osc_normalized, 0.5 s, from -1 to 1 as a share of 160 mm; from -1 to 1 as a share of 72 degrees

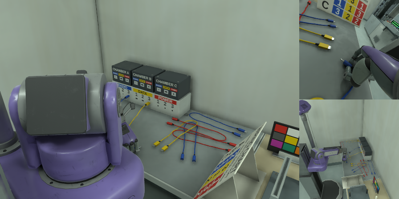R 400 247 758, 17 -1 -99, -29 -96 -4, 0, tips 19 35 104, 19 60 104, 7 33 70, -8 29 64, -18 31 56. Base. Camera -120 -383 1423, 62 63 -46, 70 -71 -2

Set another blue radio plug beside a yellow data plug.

[-0.028, 0.008, 0.086, 0.000, 0.000, 0.000, 0.92, -0.001, -0.031, 0.005, -0.008, 0.030, 0.011, 0.000, 0.000, 0.000, 0.006, 0.000, 0.000, 0.008, 0.000, -0.001, 0.000, 0.000, 0.000]
